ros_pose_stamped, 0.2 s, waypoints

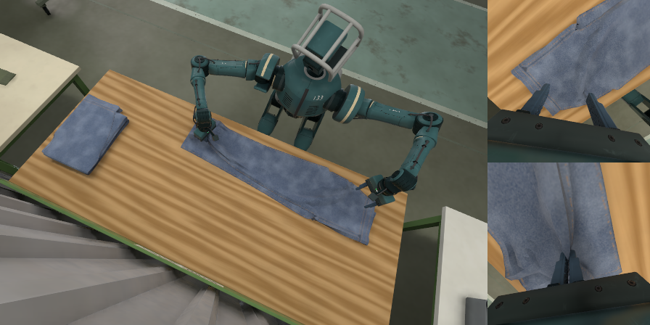R 420 -370 38, -1 0 -100, 97 -24 -1, 5. L 449 398 181, 9 -11 -99, -77 -64 0, 70. Base. Camera 909 -45 1112, -38 -8 -92, -39 92 8
right_pose: {position: {x: 0.4200, y: -0.3698, z: 0.0384}, orientation: {x: -0.787, y: -0.617, z: 0.003, w: 0.002}}
right_gripper: {position: 0.0046}
left_pose: {position: {x: 0.4495, y: 0.3976, z: 0.1808}, orientation: {x: 0.903, y: -0.423, z: 0.062, w: 0.030}}
left_gripper: {position: 0.0703}
base: {forward: 0.0000, left: 0.0000, turn_left: 0.000}

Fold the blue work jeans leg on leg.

right_pose: {position: {x: 0.4308, y: -0.3734, z: 0.0386}, orientation: {x: -0.775, y: -0.632, z: 0.001, w: 0.001}}
right_gripper: {position: 0.0025}
left_pose: {position: {x: 0.4495, y: 0.3976, z: 0.1807}, orientation: {x: 0.903, y: -0.423, z: 0.062, w: 0.030}}
base: {forward: -0.0001, left: 0.0000, turn_left: 0.000}
